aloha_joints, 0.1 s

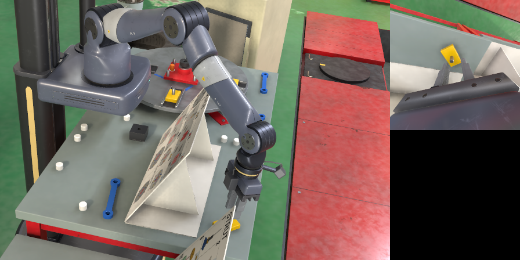R joints 37 73 44 -8 66 -65, 531 -395 71, -12 -6 -99, 51 -86 0, 30. Torso joints 585. Base. Camera 546 -1459 1011, -11 82 -56, 98 19 9
[0.653, 1.277, 0.769, -0.134, 1.151, -1.131, 0.28, 0.585, 0.000, 0.000, 0.000]

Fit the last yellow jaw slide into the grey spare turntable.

[0.652, 1.291, 0.804, -0.136, 1.107, -1.115, 0.28, 0.584, 0.000, 0.000, 0.000]
